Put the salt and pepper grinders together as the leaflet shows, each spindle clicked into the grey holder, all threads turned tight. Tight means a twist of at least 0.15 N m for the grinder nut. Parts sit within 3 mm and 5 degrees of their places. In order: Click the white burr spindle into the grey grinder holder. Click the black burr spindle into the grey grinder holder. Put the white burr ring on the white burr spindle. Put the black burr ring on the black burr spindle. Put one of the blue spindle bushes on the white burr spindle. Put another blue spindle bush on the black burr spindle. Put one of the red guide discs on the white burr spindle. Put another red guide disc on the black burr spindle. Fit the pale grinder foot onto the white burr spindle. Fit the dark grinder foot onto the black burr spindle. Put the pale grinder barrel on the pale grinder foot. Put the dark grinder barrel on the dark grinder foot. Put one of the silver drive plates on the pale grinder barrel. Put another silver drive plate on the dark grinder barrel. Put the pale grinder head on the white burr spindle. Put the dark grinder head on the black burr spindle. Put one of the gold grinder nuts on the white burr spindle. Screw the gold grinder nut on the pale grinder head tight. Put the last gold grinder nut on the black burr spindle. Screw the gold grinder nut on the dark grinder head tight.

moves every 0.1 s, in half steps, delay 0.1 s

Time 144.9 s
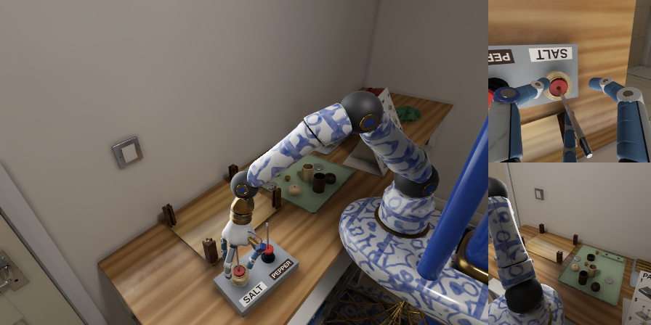C534 R485674375482594472405476480069t500457647i537521647m463521647e563571401

R500496500498464511500
R498496501498464511500
R498498501498466511500e495500516
R497498500498466514500
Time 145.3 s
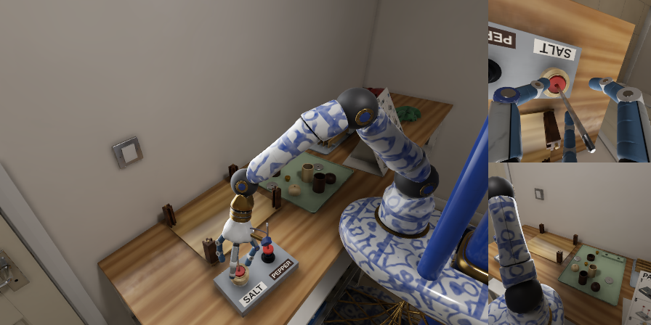C534 R485673375482593467414470459069t500457647i537521647m463521647e563571405

R497498500498464514500
R498498501498464514500
R498498501498466514500
R499496498498466514500
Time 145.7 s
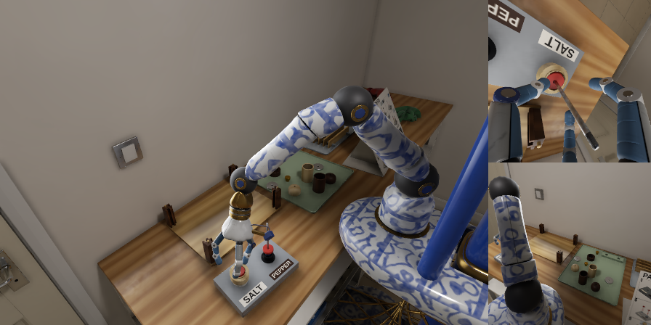C534 R484673375482590461433460437069t500457647i537521647m463521647e561572410

R499496498498466514500
R497498500500468513500
R498498501498470511500
R498498501498474511500
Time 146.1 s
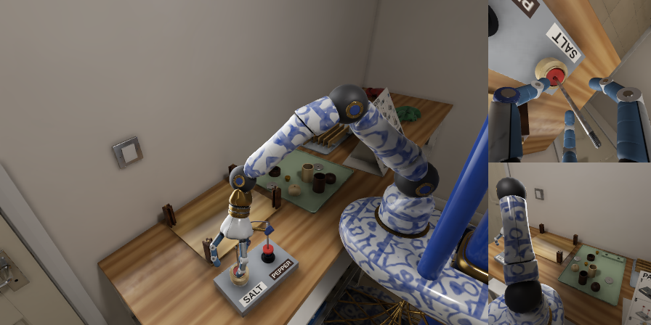C534 R484672375484589457454454424069t500457647i537521647m463521647e560573415

R500498500497476510500
R499498498499478508500
R499498498499480508500
R500498500499488506500
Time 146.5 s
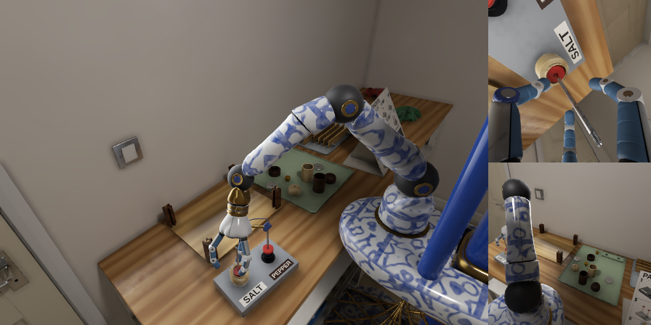C534 R483672374485587453469451419069t500457647i537521647m463521647e559574417

hold
hold
hold
R500502500
R500506500
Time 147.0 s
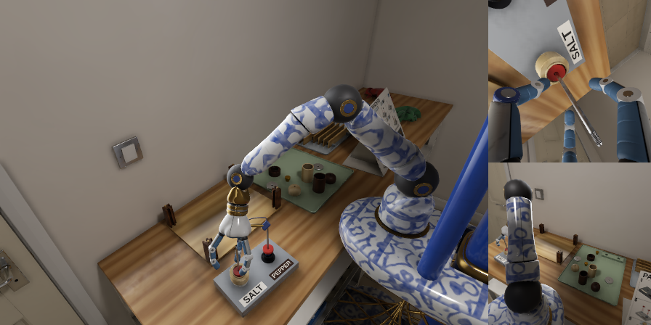C534 R483672374486587452475450417069t500457647i537521647m463521647e559574418

R500508500
R500508500
R500508500
R500510500
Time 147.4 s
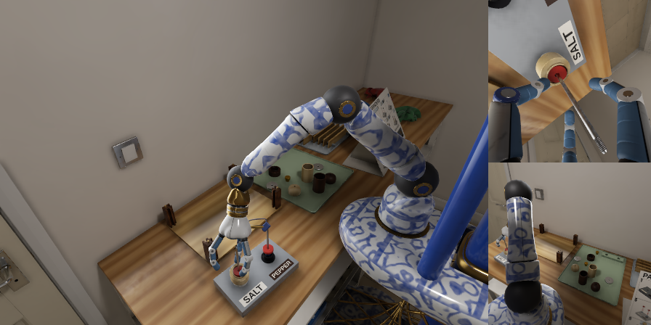C534 R483673374486587452475450417069t500457647i537521647m463521647e558575418

R500510500
R500510500
R501508502
R502510499
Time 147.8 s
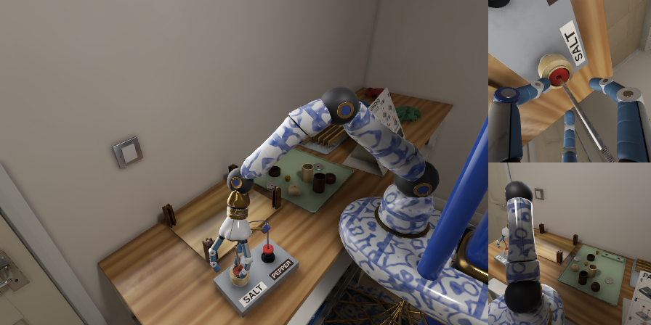C534 R483675374486587452474450417069t500458646i537521647m463521647e557576419

R502510499e498502494
R500500500t500497501
R500498497
Rt500495501
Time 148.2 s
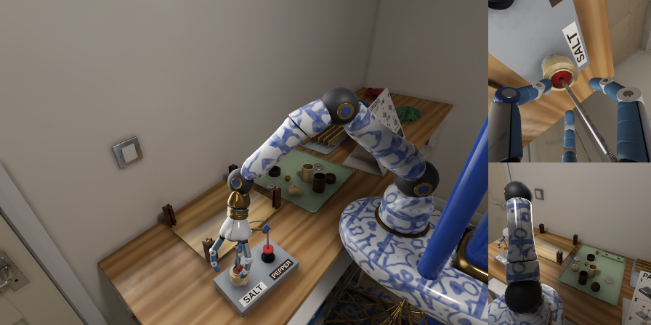C534 R483676375486587453474451417068t500460646i537521647m463521647e557576418

hold
hold
hold
R500492497t500496501
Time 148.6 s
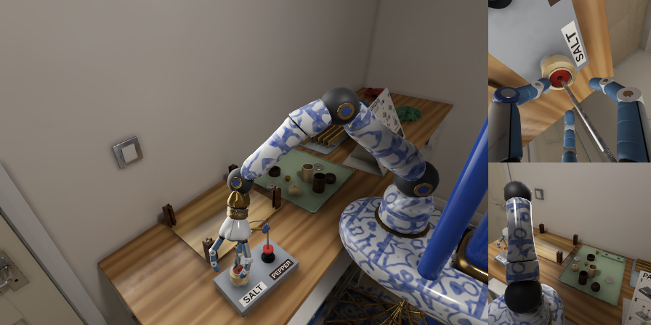C534 R483675375486587452474450417069t500458647i537521647m463521647e558575418

R500484497
R500482497
R500484500t500501500
Rt500503499
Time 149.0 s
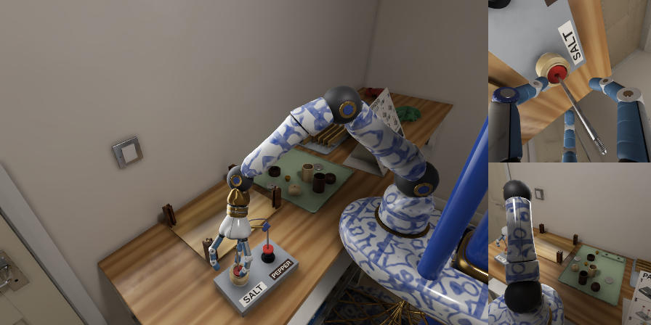C534 R483672374486587452474450417072t500454647i537521647m463521647e559574417

hold
hold
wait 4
R502498499500490500500
R502496499500478500500
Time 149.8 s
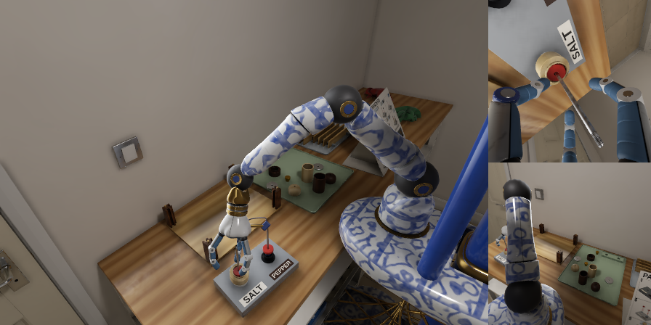C534 R483672374486587452475450417070t500457647i537521647m463521647e559574418

R502494499500474500500
R502496499500474500500
R503496498498470501500
R504496499498466501500
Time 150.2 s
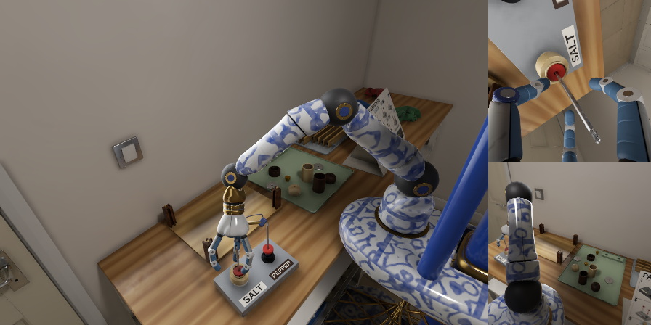C534 R484671374495587451491450414070t500457647i537521647m463521647e556578419

R504496499500464500500
R503494498500464500500
R502496496500464500500
R503496498499464498500
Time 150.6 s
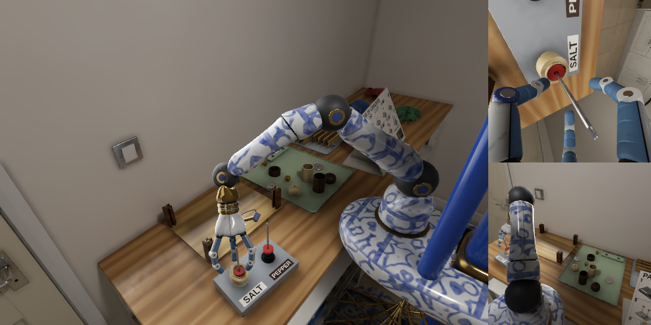C534 R485670374506587451511450414070t500457647i537521647m463521647e553581419

R503496498500464500500
R505496496500464500500
R504498495500464500500
R504498495500464500500
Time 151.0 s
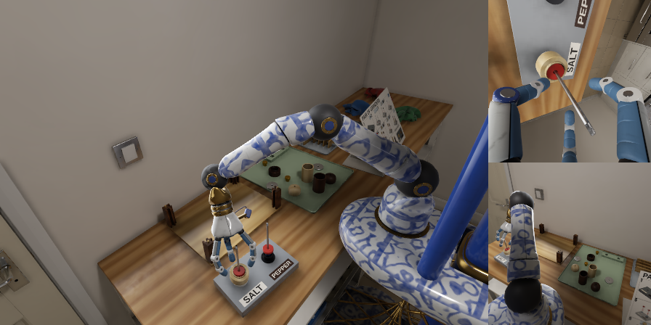C534 R486669373519587454533450420070t500457647i537521647m463521647e548587418

R505498496500464500500
R505498496500464500500
R503500498499464498500
R504502495499464498500
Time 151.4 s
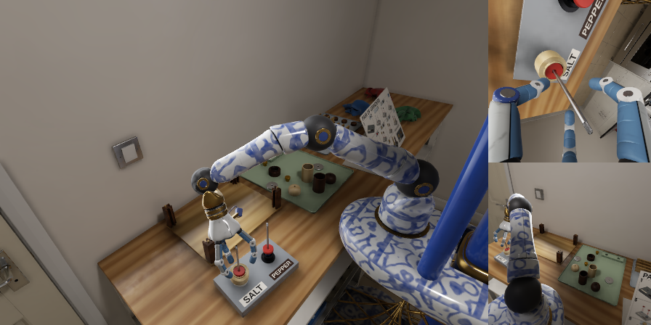C534 R487669373531587461555450433070t500457647i537521647m463521647e543596415

R505504496500464500500
R505506496500466500500
R503514498500472500500
R503518498500478500500
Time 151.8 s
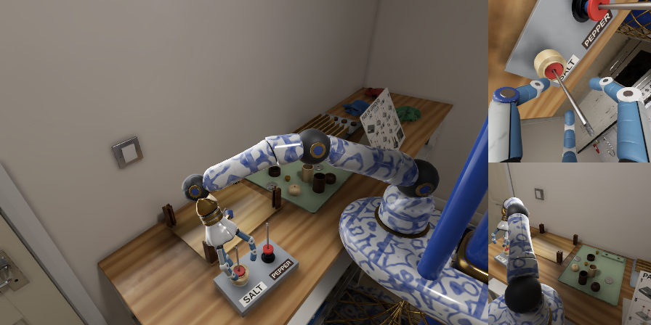C534 R488669372540587469568450447070t500457646i537521647m463521647e541602411

R503512498500488500500
hold
hold
R500500500500500500500
hold
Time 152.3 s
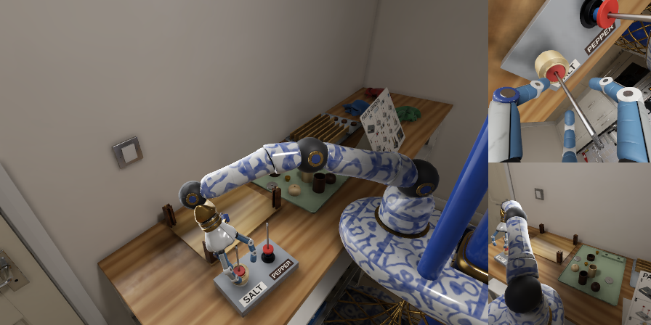C534 R489672372543587473573450454070t500457646i537521647m463521647e539606409

hold
R500502500
R500506500
R500508500
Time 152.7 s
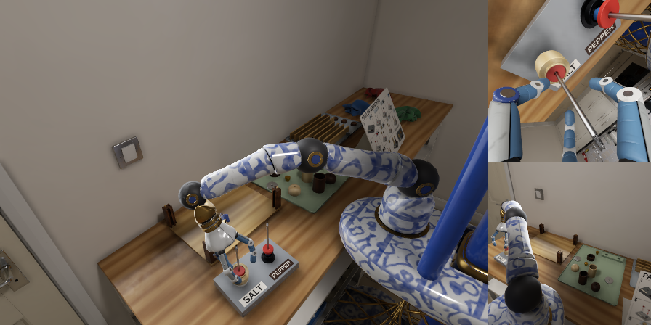C534 R488673372543587473573450454070t500457646i537521647m463521647e539606409

R500510500
R501510502
R501510502
R500508500
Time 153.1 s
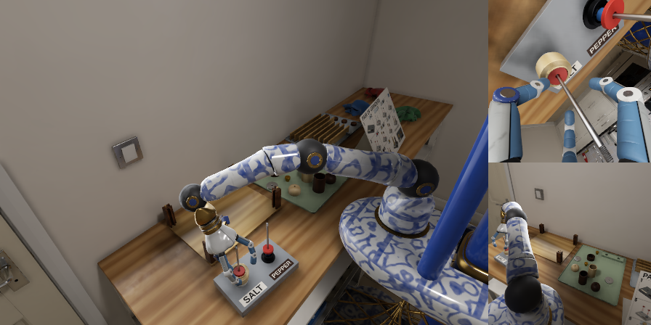C534 R488675372543587473573450454069t500457646i537521647m463521647e539607409

R500510500
R502512499
R503512500t500498501
R500498500500500500500t500497501
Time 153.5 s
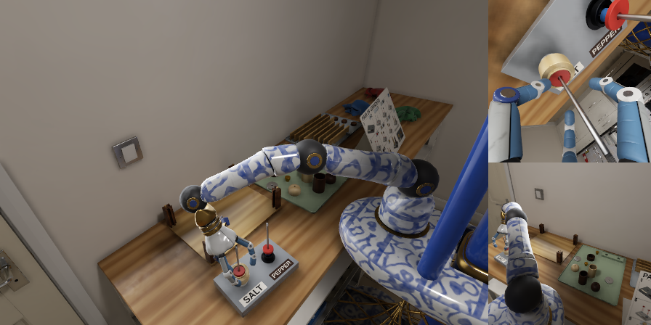C534 R488676372542587474574451454068t500460646i537521647m463521647e539607409

R503496500t500496502
Rt500496501
hold
hold
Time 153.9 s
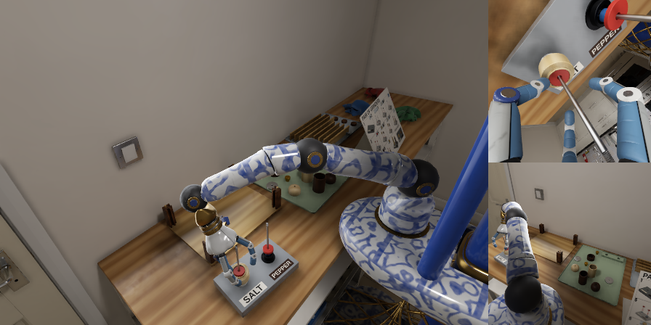C534 R488675372542587474574451454070t500457647i537521647m463521647e539606409

hold
R503494500
R503488500
R502484499
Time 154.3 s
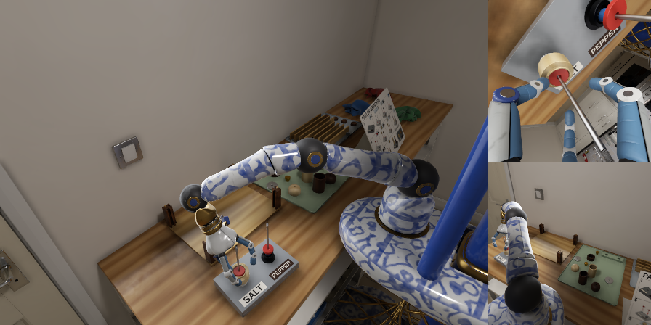C534 R488675372542587474574451454071t500456647i537521647m463521647e539606409

R500484500t500501500
hold
hold
hold
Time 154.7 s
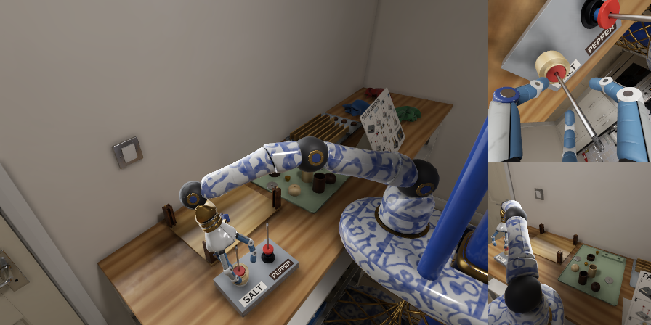C534 R488672372542587474574450454070t500456647i537521647m463521647e540605409

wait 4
R500468500502500503500
R500438500507500510500
R503434498513500520500
R503448498519500528500
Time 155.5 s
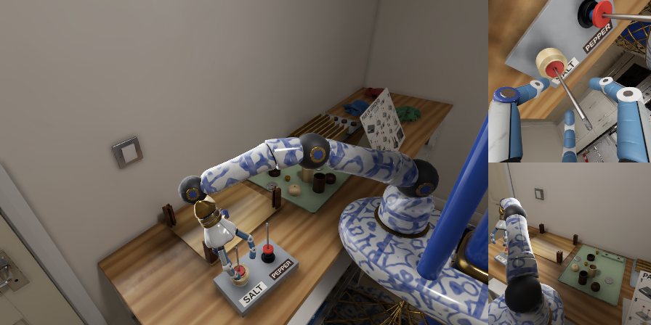C534 R488664372538590476576456452070t500456647i537521647m463521647e543596409

R503456498521502532500
R504458499520504530500
R503466500515516526500
R501476502508526521500
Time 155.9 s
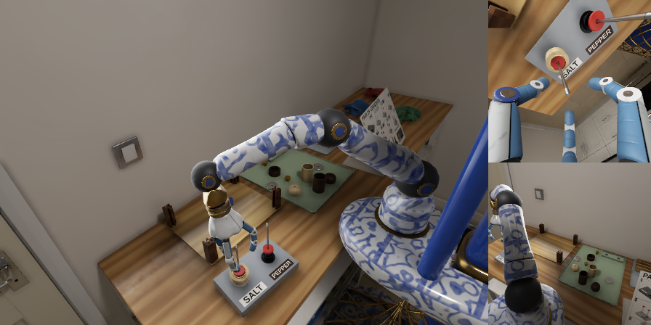C534 R488657372519597487582477447070t500456647i537521647m463521647e551583407

R500488503502534513500
R500496503499536508500
R500502503494538505500
R501506504491538502500
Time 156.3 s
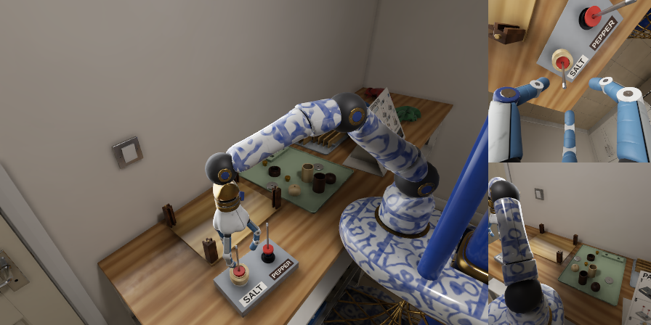C534 R488654372505599488570488429070t500456647i537521647m463521647e559574407

R501508504490538500500
R498510504490536500500
R500508503489536498500
R501510504489536498500
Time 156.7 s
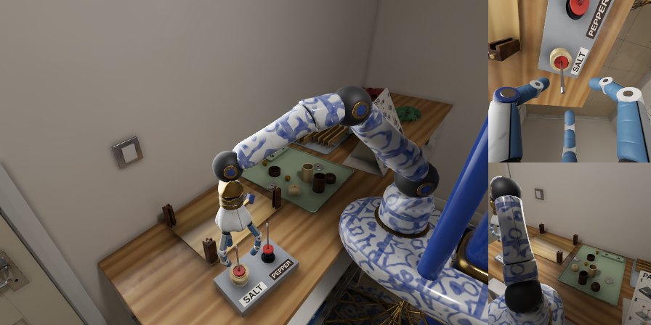C534 R488656373499598479545482413070t500456647i537521647m463521647e562571410

R501512504488536497500
R501512504488536497500
R500512503488536497500
R500514503486536498500
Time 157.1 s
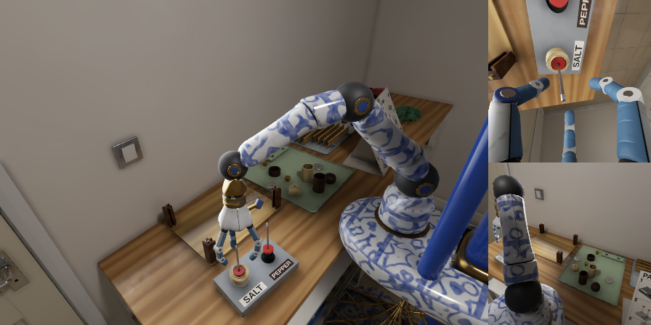C534 R488658373496596472524474406070t500456647i537521647m463521647e563570412

R500514503486536498500
R501514504486536498500
R501514504488536497500e508492501
R501516504488536497500
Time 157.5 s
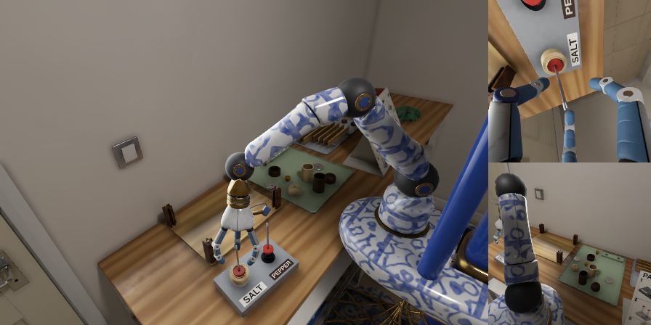C534 R487661374489593465498465406070t500456647i537521647m463521647e565568414

R500518503488536497500
R500520503486536498500
R501524504486536498500
R502528503488534497500
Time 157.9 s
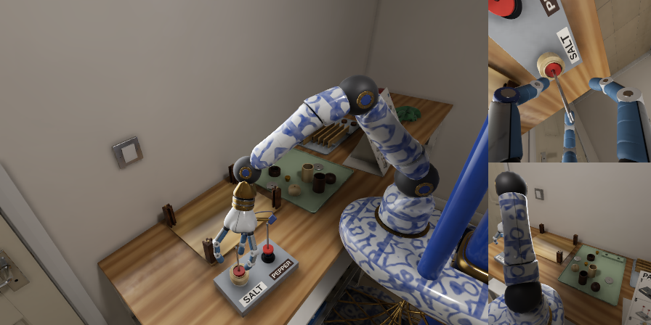C534 R487665374482590460474456414070t500456647i537521647m463521647e566567415

R501532502490530497500
R501532502492522499500
R501522502494512499500
R501508502
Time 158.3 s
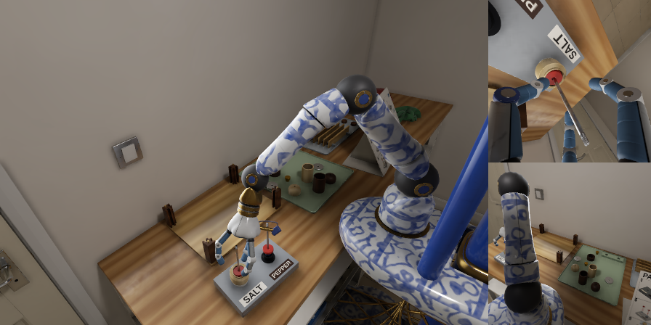C534 R487671374474587458456451425070t500456647i537521647m463521647e565568417

hold
hold
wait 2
R500502500
R500506500
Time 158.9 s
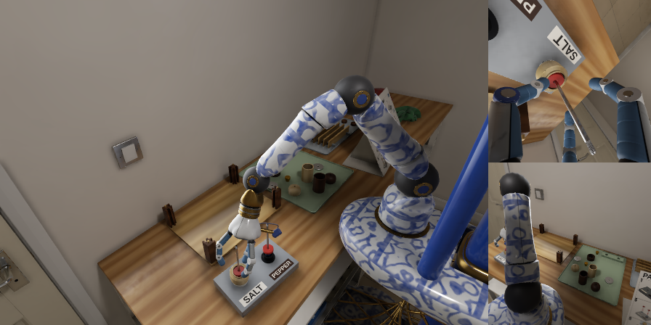C534 R487672375474587457454450427070t500456647i537521647m463521647e565568417

R500510500
R500510500
R500508500
R500508500
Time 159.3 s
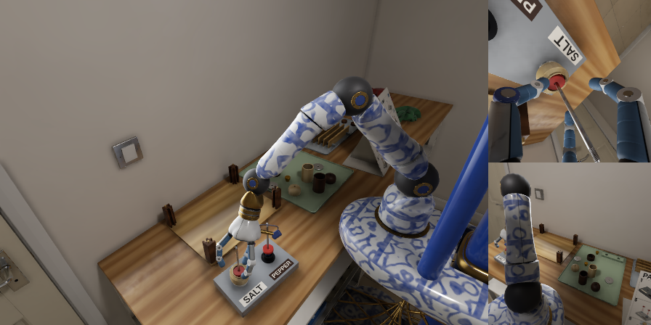C534 R487674374474587457454450426070t500456647i537521647m463521647e564569417

R501510502
R501510502
R500510500
R500508500
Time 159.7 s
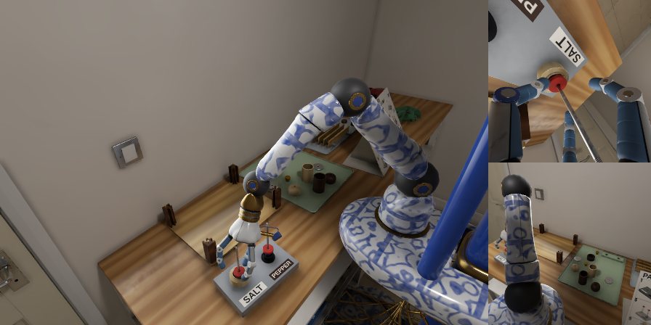C534 R487676375474587457454450426070t500456647i537521647m463521647e563570418

R500504500
hold
hold
R500486500
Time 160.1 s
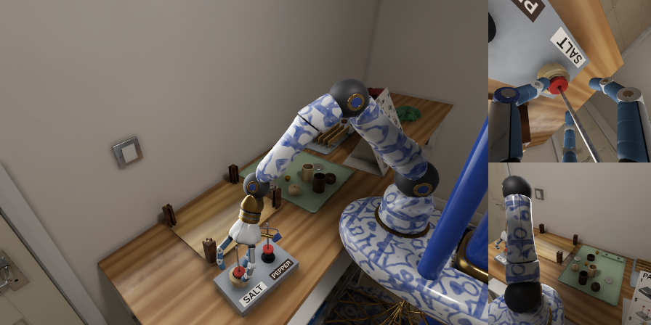C534 R487677374474587457454450426070t500456647i537521647m463521647e562571418

R500474500
R500472500
R500482500
R500492500
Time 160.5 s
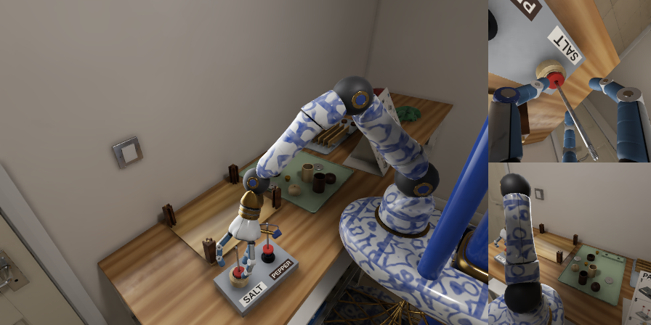C534 R487673374474587457454450426070t500456647i537521647m463521647e564569417

R500496500
hold
hold
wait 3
R500468500506500498500t500506500i495497500m505497500
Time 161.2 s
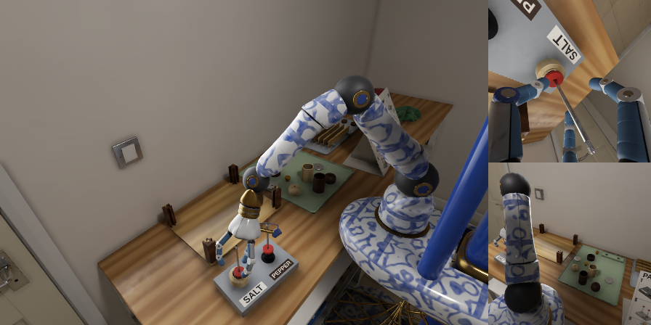C534 R487672374474587457454450426070t500456647i537521647m463521647e565568417

R499438498512500493500t500512500i490494500m510494500
R501434494520500487500t500509500i493496500m507496500
R499450496528500481500t500511497i486492496m514492496
R496456498533500478500t500503500i498499500m502499500
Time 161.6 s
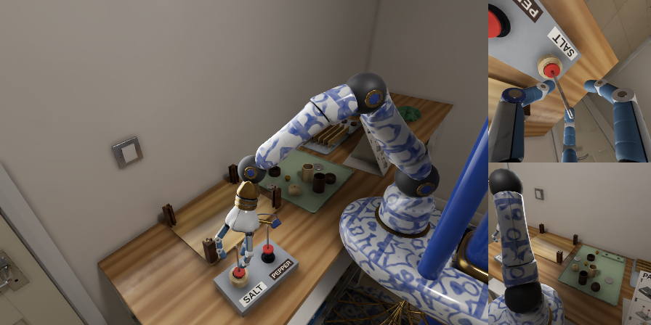C534 R487660374481593469451464421049t500467647i528516646m472516646e569565409

R497458502533502478500t500507498i492496498m508495498
R503458518533508478500t500517494i481489492m519489492
R510462537532512479500t500499501i501501501m499501501
R516470565525522484500
